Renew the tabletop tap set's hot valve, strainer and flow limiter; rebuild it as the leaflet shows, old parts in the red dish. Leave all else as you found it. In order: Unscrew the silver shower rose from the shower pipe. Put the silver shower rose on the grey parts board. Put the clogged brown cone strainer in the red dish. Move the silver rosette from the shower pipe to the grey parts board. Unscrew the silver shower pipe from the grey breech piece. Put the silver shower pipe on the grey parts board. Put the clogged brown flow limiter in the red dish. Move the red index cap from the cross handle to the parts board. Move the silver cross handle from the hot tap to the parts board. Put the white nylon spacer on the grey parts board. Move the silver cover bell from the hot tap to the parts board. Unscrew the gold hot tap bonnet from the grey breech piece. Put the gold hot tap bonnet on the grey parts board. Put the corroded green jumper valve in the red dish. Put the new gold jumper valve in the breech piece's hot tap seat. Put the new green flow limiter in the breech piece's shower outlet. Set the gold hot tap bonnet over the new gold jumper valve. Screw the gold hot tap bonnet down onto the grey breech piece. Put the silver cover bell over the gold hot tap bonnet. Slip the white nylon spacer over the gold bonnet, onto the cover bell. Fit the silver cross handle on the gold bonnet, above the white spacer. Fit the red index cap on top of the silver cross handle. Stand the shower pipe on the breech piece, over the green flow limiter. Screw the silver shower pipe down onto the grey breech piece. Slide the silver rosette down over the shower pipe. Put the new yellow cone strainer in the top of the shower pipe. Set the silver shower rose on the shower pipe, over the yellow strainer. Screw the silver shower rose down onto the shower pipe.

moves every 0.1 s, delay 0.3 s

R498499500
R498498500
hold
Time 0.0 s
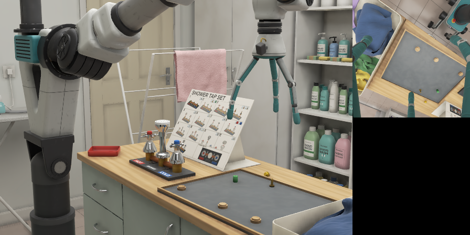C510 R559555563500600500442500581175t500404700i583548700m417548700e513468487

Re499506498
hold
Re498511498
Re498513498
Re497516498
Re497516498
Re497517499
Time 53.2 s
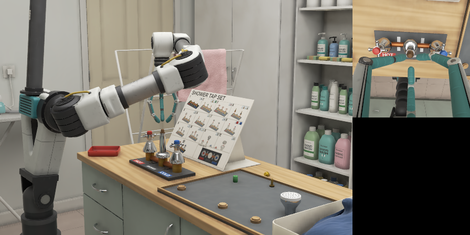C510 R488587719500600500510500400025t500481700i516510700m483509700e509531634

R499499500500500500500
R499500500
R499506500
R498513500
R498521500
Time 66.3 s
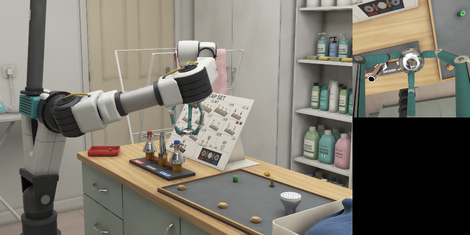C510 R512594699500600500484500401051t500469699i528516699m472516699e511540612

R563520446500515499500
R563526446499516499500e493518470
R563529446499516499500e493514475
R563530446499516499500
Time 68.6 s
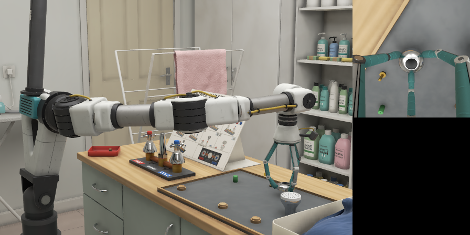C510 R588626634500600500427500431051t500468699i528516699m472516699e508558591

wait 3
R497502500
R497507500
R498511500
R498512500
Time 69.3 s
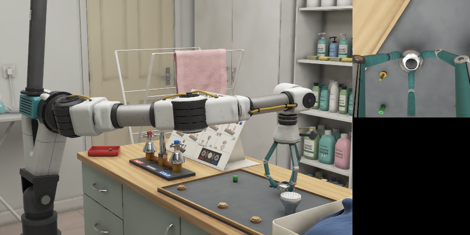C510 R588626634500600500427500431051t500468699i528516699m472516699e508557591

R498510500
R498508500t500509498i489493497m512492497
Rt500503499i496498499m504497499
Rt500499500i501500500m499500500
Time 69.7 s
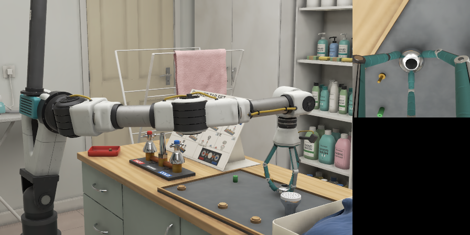C510 R588629634500600500427500431051t500468699i528516699m472516699e508559591

Rt500499500i501501500m499501500
Rt500499500i501501500m498501500
Rt500498500i502501500m498501500
Rt500494500i505503500m494503500
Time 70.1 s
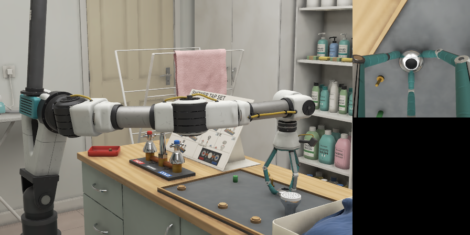C510 R588631634500600500427500431053t500467699i529516699m472516699e508559591

Rt500493500i508505500m492505500
Ri508505500m492505500
Rm494503500
Ri503502501
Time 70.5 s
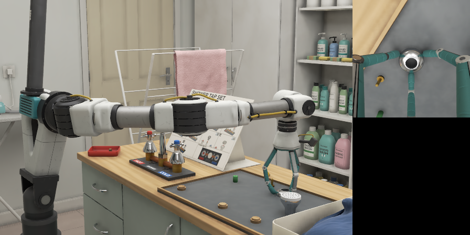C510 R588631634500600500427500431059t500464699i531518699m469518699e508559591

R498497500
R498493500m501499501
R498483500i500500501m503499500
R498469500i497498500
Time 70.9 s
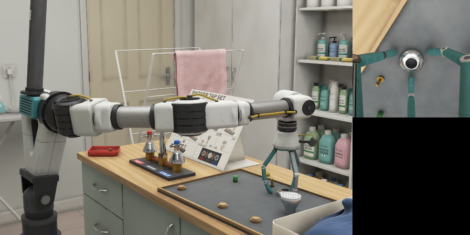C510 R588631634500600500427500431074t500459699i538522699m461522699e508559591

R495453503500501500500t500505501i495497500m504498500e500481506
R491438507t500511500i491495499m508495500
R481429515500503500500t500510500i489494499m510494500
R468425525500506500500t500512497i484490496m516491497
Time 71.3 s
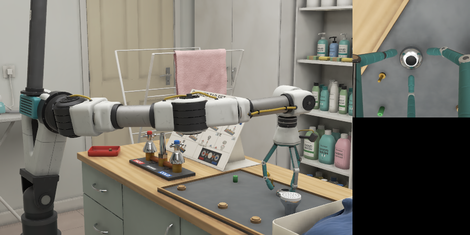C510 R588628634500600500427500431073t500459699i538522700m463521699e508558591

R455433535499509500500t500501500i499499500m501500500
R445447544499511501500t500502500i497498500m503498500
R439465549499512501500t500496502i503502502m496502502
R435480552500513501500
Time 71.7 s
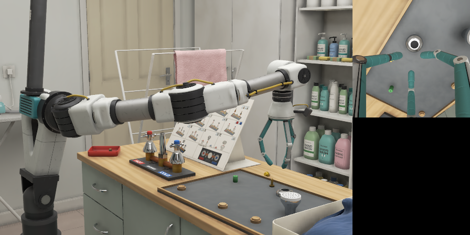C510 R584608638500600501425501433045t500472699i525515698m475515699e507550591

R434491553500513501500e499495501
R433495553500513501500
R433498554500513501500
R433499554500513501500
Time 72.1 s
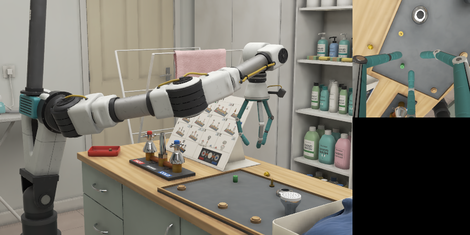C510 R564594654501600500417500445046t500470700i525514699m474515700e506546591

R433499554501514501500
R433499554501514501500
R433499554501514501500e507492528
R433499554500513501500e506487532
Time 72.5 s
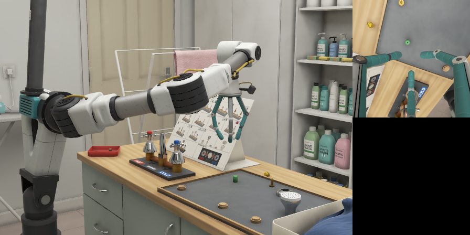C510 R544594671501600499410500457047t500470700i525514699m474515700e507544593

R433499554500513501500
R433499553500513501500
R434499554500513501500
R434499554501513501500
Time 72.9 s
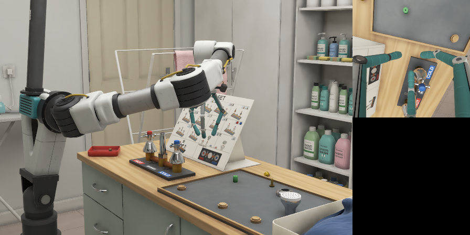C510 R524594689501600500404501471047t500470700i525514699m474515700e509541602

R436499551501513500500
R441499547501512500500e497486549
R450499539500510500500
R463499529500507501500
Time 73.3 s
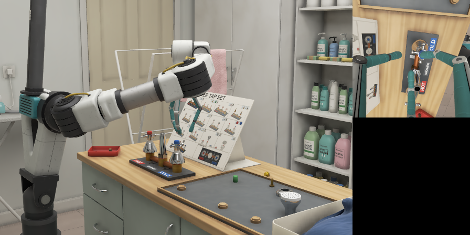C510 R504594706500600500401500484047t500470700i525514699m474515700e511536617

R476499519501505501500
hold
hold
hold
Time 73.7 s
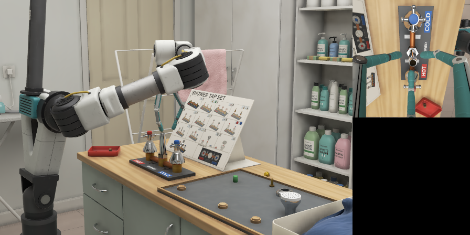C510 R489594718500600499400500495047t500470700i525514699m474515700e510532632

R498499500500500500500
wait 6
R499506500500501500500
R499514500500503500500
R499529500
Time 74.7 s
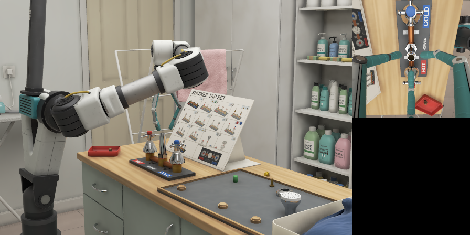C510 R488594719500600500400500496047t500470700i525514699m474515700e509531634

R499541500
R498550500
R498554500
R498548500e506520499
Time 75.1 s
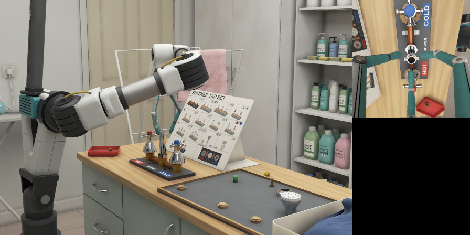C510 R488599719500600500400500499047t500470700i525514699m474515700e510533634

R498540500t500504500i498499500m503498500
R498527500t500506500i496498500m505497500
R498517500t500506500i496498500
Rt500506500i496498500m505497500
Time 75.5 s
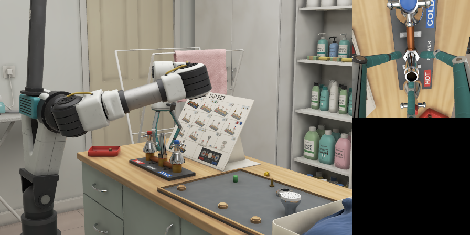C510 R488615719500600500400500499046t500470700i525514699m474515700e512540634

R499503500t500506500i496498500m505497500
Rt500501500i496498500m505497500
Rt500505498i496497499m505497498
Rt500514495i485491495m516491494
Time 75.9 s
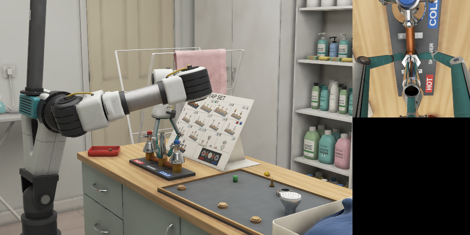C510 R488621719500600500400500499034t500477700i521512699m480511700e513543634

Rt500523492i475485490m526485489
Rt500525491i471483487m530483487
hold
R498499500500499500500t500525491i469482486m531481485
R498499500500496500500t500527490i468480485m533480484
R498499500500491499500i467480485m534480484
R498499500500485499500
R498499500500479499500
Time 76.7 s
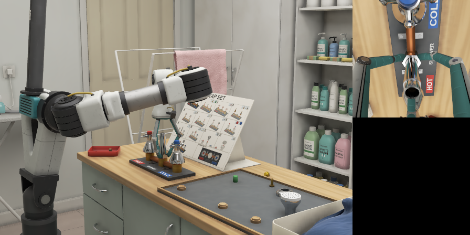C510 R488621719500600500400500499029t500480699i518511699m482511699e513543634

R498499500500472500500
R498499500500466500500
R498499500500462500500
R498499500500462500500i469479485m535481484
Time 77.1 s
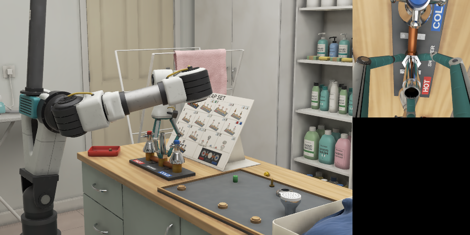C510 R488621719500600500401500486029t500480699i518512699m482510699e513543634

R498499500500472500500
hold
hold
hold
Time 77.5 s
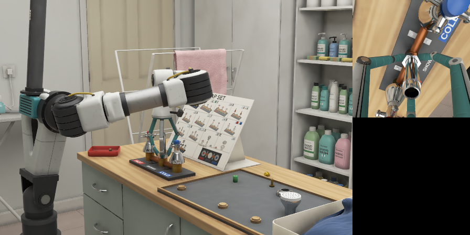C510 R488621719500600500411500455029t500480699i518511699m482510699e514545634

hold
hold
R498499500500485499500m534482484
R498498500500469499500t500525491i470480486m533482485e500501500
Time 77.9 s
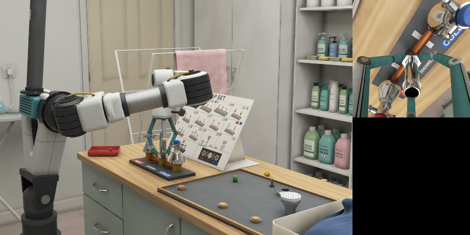C510 R488621719500600500421500439029t500480699i518511699m482510699e514546634

R498498500500450500500t500525492m532483486
R499498500500438500500t500524492i471481487m531483486
R499499500500429500500
R499499500500425500500e502509498
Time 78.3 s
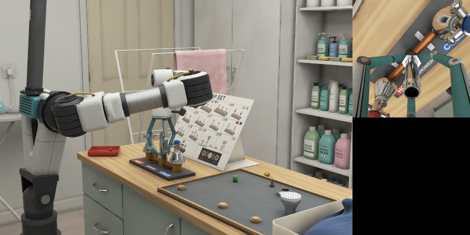C510 R488621719500600500433500426029t500480699i518511699m482510699e514546635

R499499500500424500500
R499499500500424500500t500523492i472481487m530483487
R499499500500423500500
R499499500501423500500e501506498
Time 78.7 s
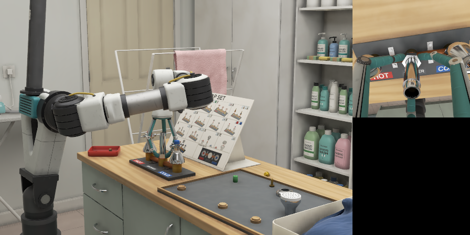C510 R488621719500600500501500400029t500480699i518511699m482510699e514548635

R499499500501423500500
R499498500501423500500
R499499501500423500500
R499499501500423500500
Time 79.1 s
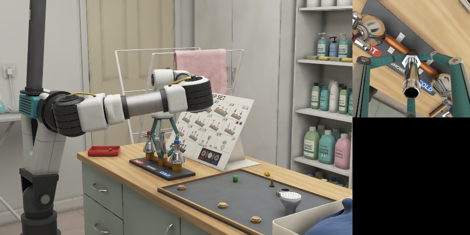C510 R488621719500600500574500433029t500480699i518511699m482510699e515551635

R499499501500423500500e501507500
R499499501500423500500
R499499501500423500500
R499499501500424500500
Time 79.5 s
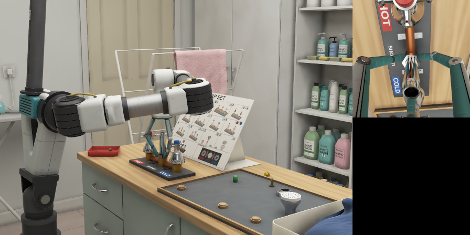C510 R488621719500600500600500509029t500480699i518511699m482510699e515553635

R499499501500432500500e501505498
R498499501500442500500t500517495i479486492m523488491
R498499501500461500500t500506499i493495498m508496498
R498499501500478500500t500499500i500501500m499500500
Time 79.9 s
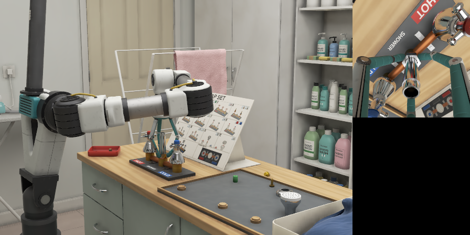C510 R488621719500600500562500579029t500479699i518511699m482510699e515555635

Rt500499500i501501500m499501500
Rt500499500i502501500m499501500
Rt500499500i502501500m499502500
Rt500495500i505502500m495504500
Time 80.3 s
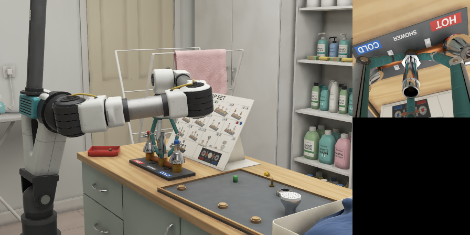C510 R488621719500600500524500597032t500477699i519512699m480510699e515555636

Rt500493500i505502500
Rt500495500
R499499500500504500500
R499499500500522500500
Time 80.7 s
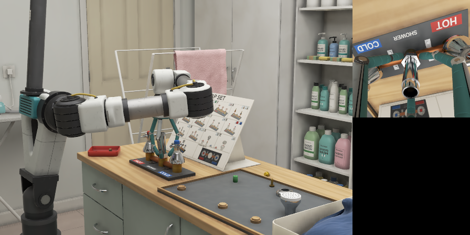C510 R488621719500600500522500597041t500473699i523514699m477513700e515555636

R499499500500543500500
R498498500500562500500e500496496
R498498500500573500500
R498498500500578500500
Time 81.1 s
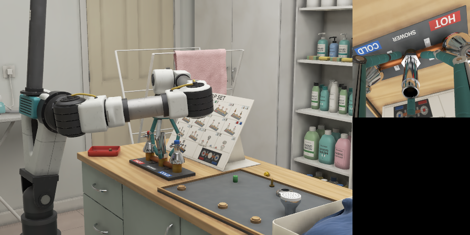C510 R488621719500600500533500594047t500470699i525515699m474515700e515555636

R499499500500580500500
R499500500500581500500e499493497
R499499500500581500500
R499499500500581500500
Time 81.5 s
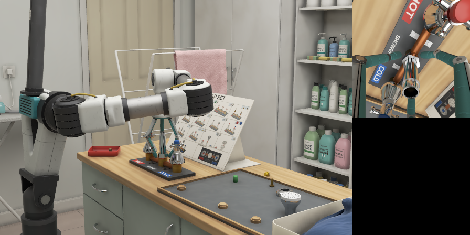C510 R488621719500600500584500555047t500470699i525515699m474515700e515554635

R498498500500581500500
R498499500499581500500e499492498
R498499500499581500500
R498499501500582500500
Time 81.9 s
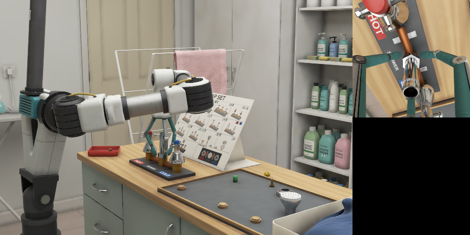C510 R488621719500600500596500472047t500470699i525515699m474515700e515552635

R499499500500582499500
R499499500500581499500
R499499500500581500500e499493497
R498499501500581500500
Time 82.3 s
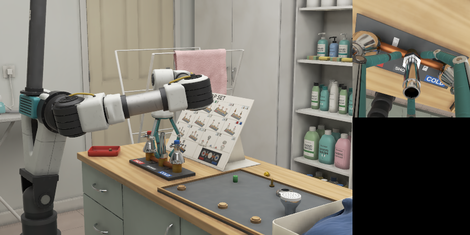C510 R487621719500600500530500405047t500470699i525515699m474515700e514549635

R498499501500581500500
R499499500499581500500e498491500
R499499500500581500500
R499498500500582500500
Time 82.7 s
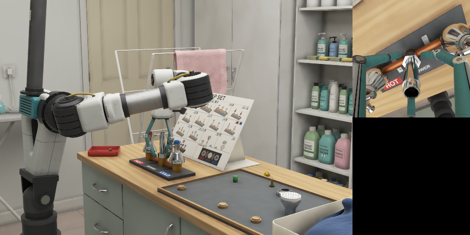C510 R488621719500600500446500416047t500470699i525515699m474515700e514547634

R498499500500582500500e498490498
R499498500500582500500
R499499500500578500500t500503500i498499500m503499500
R499499501500563500500t500505500i496498500m505497500
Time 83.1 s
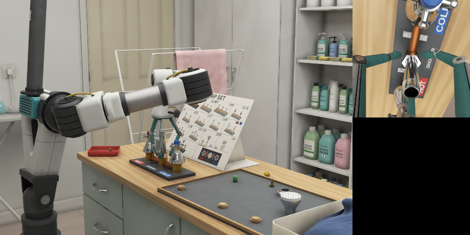C510 R488621719500600500401500487047t500470699i525515699m474515700e513544634

R498499500500545500500
R498499500500526500500t500505500i496498500m504497500
Rt500505500i496498500m504497500
Rt500505500i496498500m504498500
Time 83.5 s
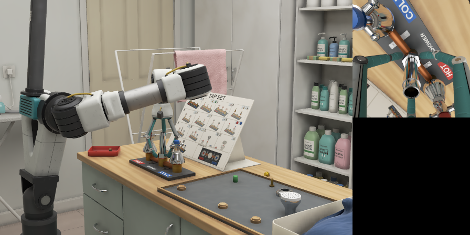C510 R488621719500600500421500561039t500474699i523513699m478513700e512541634

Rt500499500i496498500m501500500
Rt500505498i494496498m507496497
Rt500515495i483490494m518489493
R499499500500497500500t500518494i480488492m522487491
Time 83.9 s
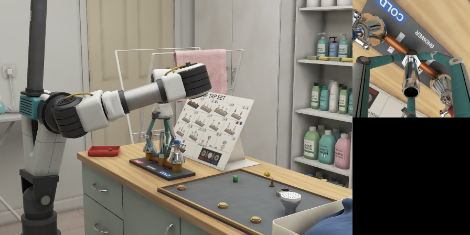C510 R488621719500600500432500573033t500477700i520512700m481511700e512540634

R499499500500485500500m521487492
R499498501500469500500e502503498
R499498501500450500500t500515496
R499498501500435500500
R498498501500426500500
